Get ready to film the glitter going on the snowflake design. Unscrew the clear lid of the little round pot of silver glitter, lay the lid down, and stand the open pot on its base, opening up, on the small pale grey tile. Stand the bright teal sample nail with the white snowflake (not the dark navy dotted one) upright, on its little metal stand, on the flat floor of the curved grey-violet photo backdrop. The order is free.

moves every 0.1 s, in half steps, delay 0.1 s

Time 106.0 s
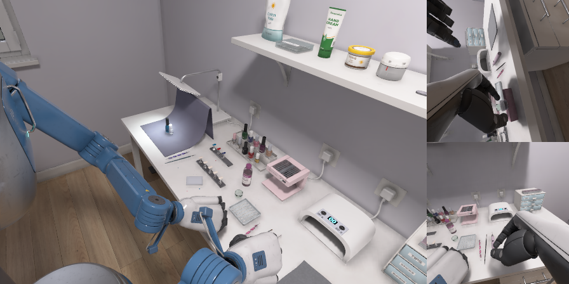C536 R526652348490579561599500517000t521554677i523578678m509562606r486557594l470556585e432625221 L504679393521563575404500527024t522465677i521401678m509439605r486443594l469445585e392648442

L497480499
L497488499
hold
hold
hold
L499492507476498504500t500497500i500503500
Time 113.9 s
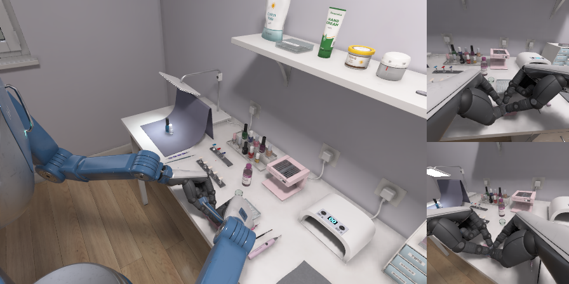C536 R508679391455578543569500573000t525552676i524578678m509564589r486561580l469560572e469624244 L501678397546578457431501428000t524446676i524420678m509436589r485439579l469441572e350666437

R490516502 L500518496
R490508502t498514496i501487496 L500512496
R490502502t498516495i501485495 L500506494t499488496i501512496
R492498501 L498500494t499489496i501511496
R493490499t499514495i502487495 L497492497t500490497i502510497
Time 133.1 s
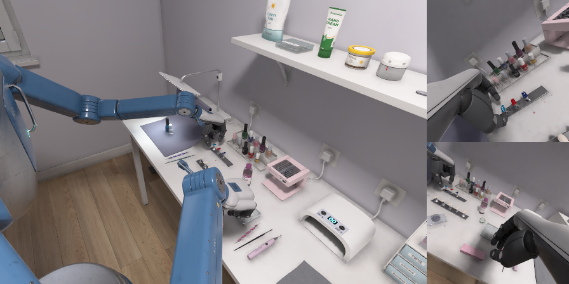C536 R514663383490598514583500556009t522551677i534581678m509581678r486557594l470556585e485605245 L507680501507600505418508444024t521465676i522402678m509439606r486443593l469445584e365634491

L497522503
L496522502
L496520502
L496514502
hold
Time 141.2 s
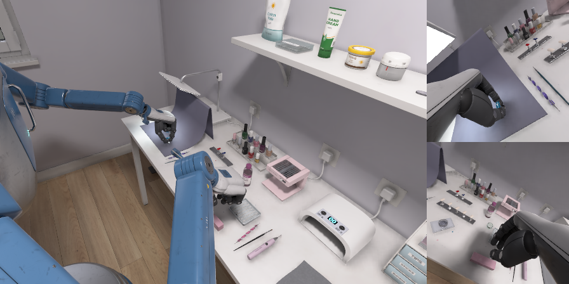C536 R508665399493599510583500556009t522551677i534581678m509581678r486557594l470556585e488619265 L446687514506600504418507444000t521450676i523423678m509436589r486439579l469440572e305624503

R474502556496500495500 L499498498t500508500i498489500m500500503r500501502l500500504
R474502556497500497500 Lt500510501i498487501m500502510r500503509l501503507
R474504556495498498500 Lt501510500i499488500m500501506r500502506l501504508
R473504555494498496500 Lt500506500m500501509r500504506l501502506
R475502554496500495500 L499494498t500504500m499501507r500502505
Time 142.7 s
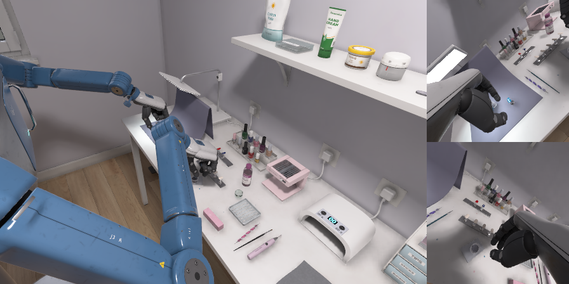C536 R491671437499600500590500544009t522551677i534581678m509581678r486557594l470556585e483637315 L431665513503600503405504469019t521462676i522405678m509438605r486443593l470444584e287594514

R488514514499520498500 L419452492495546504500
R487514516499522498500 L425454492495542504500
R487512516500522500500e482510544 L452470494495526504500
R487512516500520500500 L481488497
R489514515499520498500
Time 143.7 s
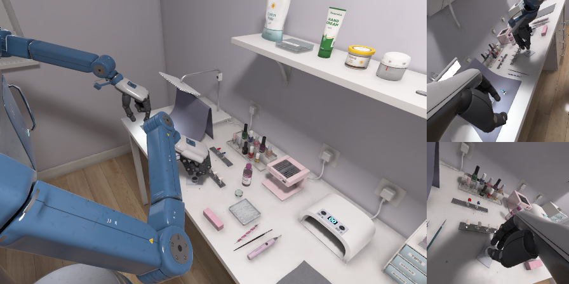C536 R484679446500600500600500508009t522551677i534581678m509581678r486557594l470556585e472643334 L414656512500600500400500501019t521462676i522405678m509438605r486443593l470444584e276570516

hold
hold
hold
hold
R500498496
R502498495 L498498496
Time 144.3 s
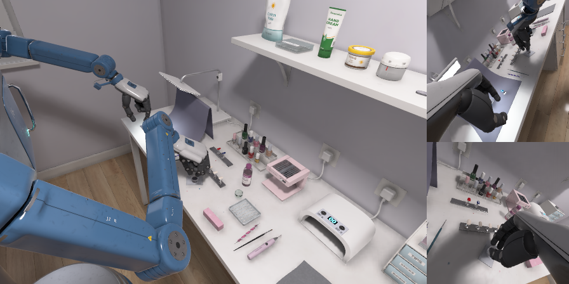C536 R484679446500600500600500507009t522551677i534581678m509581678r486557594l470556585e472643334 L414656512500600500400500501019t521462676i522405678m509438605r486443593l470444584e276570516

hold
hold
hold
R498508496
R500518494
R500522494
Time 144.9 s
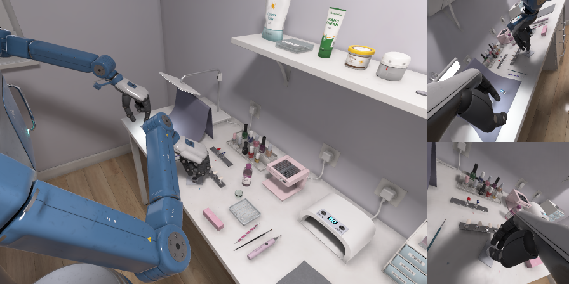C536 R485682445500600500600500507009t522551677i534581678m509581678r486557594l470556585e471644333 L414656512500600500400500501019t521462676i522405678m509438605r486443593l470444584e276570516

R499518498
R499516498
R499518498t500501499
R499520498m500501502
hold
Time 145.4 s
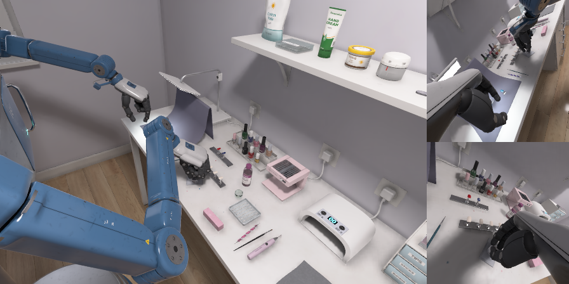C536 R485683445501600500600499508009t521550677i534580678m508580676r486557594l470556585e470645333 L414656512500600500400500501019t521462676i522405678m509438605r486443593l470444584e276570516

Rt500503499m501502503
Ri500501500m501503504 L501498497
Rm501504504
R497518497t499504500
R497518497501476502500t499505500i500501500m501505505e518494471
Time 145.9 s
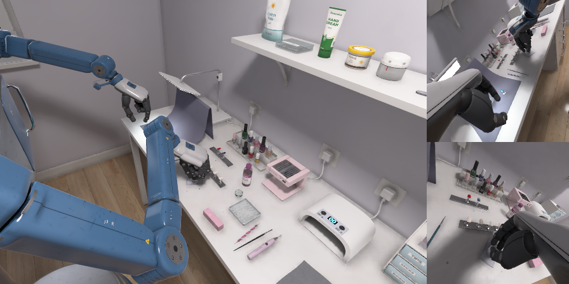C536 R485683445501600500600499507009t522550677i534581678m509579676r486557594l470556585e470645333 L414656512500600500400500501019t521462676i522405678m509438605r486443593l470444584e277571516

R498520494501438502500m501506505e550478432
R500522494501412502500e566464408
R499522492501406502500t499505498m501508505e568456403
R501522491502406504500m501509505e565448411
R501522491503404503500m501510505e562440420
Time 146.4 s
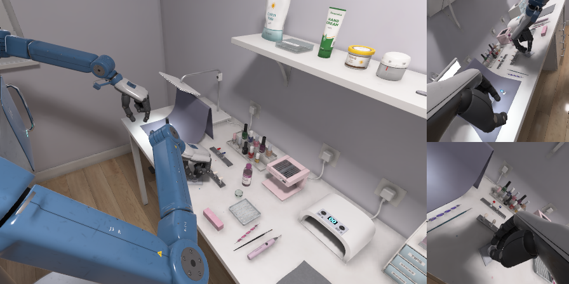C536 R485683446502600498570500572008t522551677i534582678m509578676r486557594l470556585e487633315 L414656512500600500400500501019t521462676i522405678m509438605r486443593l470444584e276571516

R502522490503410503500e558436437
R502522490502418506500t498505499m501511506
R503522492502424506500t498505499m501512506
R505522491502430506500i500499500
R506524493502436504500m501513507
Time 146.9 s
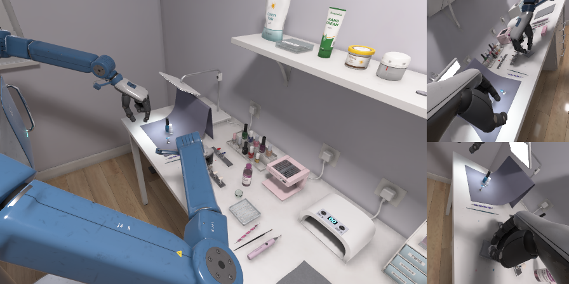C536 R485683445502600499501501600007t522552677i534582678m509578676r486557594l470556585e501615307 L414656512500600500400500501019t521462676i522405678m509438605r486443593l470444584e277571516

R506524493502438504500m501513507e529450518
R506524493502440504500t498504499m500514507e524456527
R507524495500442504500t498503499m500515507
R507524495499442503500m500516507
R505524496498438501500t497501499
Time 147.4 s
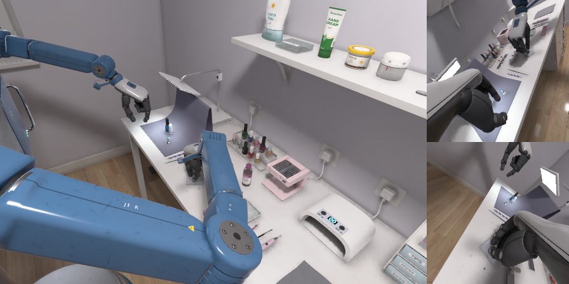C536 R485683445501600501448500586004t522555676i534582678m509579677r486557594l470556585e507605314 L414656512500600500400500501019t521462676i522405678m509438605r486443593l470444584e277571516

R503524497498434501500m501517508
R504524498496428502500t497499500
R504524498496420502500i499498499m501518508
R502524499496412500500t498498501
R499524498496408500500m501519508e472486622
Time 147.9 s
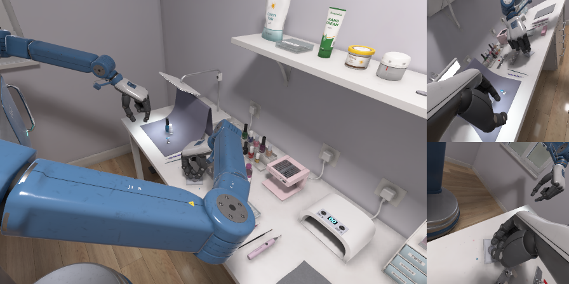C536 R486683445500600502405499532004t521555675i534582678m509579677r486557594l470556585e505604332 L414656512500600500400500501019t521462676i522405678m509438605r486443593l470444584e277571516

R499524498495406498500t498497501i500497499e468478628
R498524501495406498500t499496501m501520509e464470627
R497524499494414496500i500496499m501520509e461472616
R497524499494446496500t499495501m501521509e467488578
R498522496t499494501e480500541
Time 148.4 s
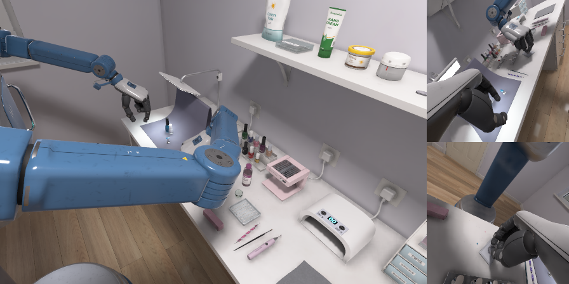C536 R486683446499600502409500459005t521554676i534581678m509578676r486557594l470556585e500596357 L414656512500600500400500501019t521462676i522405678m509438605r486443593l470444584e277570516

R498516496t498494502m501523510
R498510496i499497499
R498504494m501523510
R496498495t501501499m501523509
R496490495t502503499
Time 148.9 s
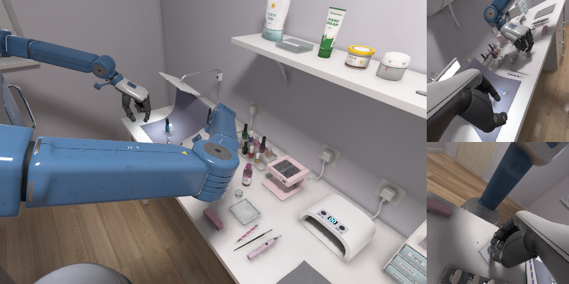C536 R486681446500600501409500459014t520549677i533579677m509588682r486557594l470556585e500595358 L414656512500600500400500501019t521462676i522405678m509438605r486443593l470444584e276570516

R498488494i500500501m501514504
R500484496i500502501m500487495
Rm499481493
R498498496m499484494
Ri500501500m500493497
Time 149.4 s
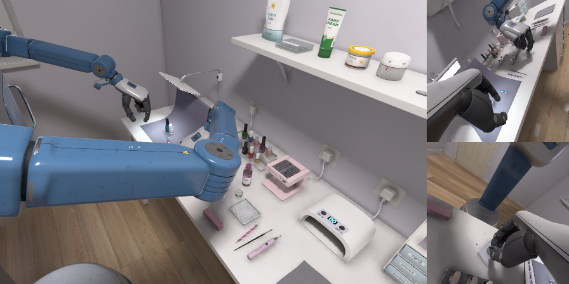C536 R486679446500600500409500459009t521551677i533580678m509583679r486557594l470556585e500594357 L414656512500600500400500501019t521462676i522405678m509438605r486443593l470444584e276570516

hold
Rm500499499
R499498498500526500500
R501498497500568500500e520516440
R502498495503596501500
R503496492504604500500e532524383
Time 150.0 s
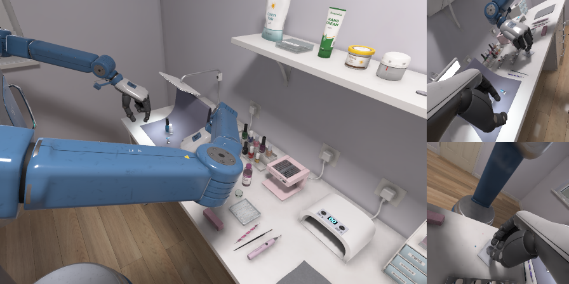C536 R486680446501600498401501490009t521551677i533581678m509581678r486557594l470556585e504597345 L414656512500600500400500501019t521462676i522405678m509438605r486443593l470444584e276570516

R500496494505600502500
R498496496505592502500e519514395
R498498496505584502500
R498496496507576501500
R498496494507570501500e501518428
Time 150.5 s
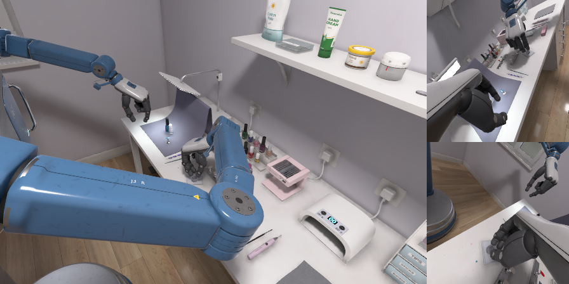C536 R486679445501600498432502573009t522551677i533581678m509581678r486557594l470556585e509599320 L414656512500600500400500501019t521462676i522405678m509438605r486443593l470444584e276570516

R496498495505568502500e485546437
R496498495504568500500e464576445
R497498497504568498500e449596454
R498498496504568498500e445592466
R498500496502568499500
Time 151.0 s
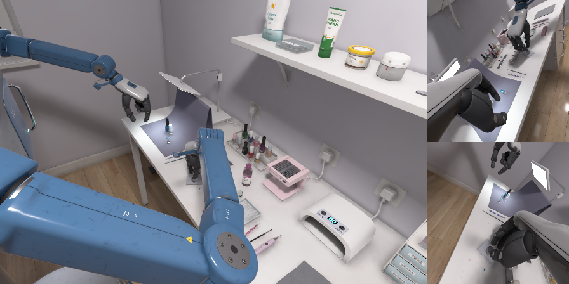C536 R485679445499600500488500599009t522551677i533581678m509581678r486557594l470556585e500617306 L414656512500600500400500501019t521462676i522405678m509438605r486443593l470444584e276570516

R499498498501570497500
R497498499500574496500
R496500500500580496500
R498498501498586496500
R498498501499594498500
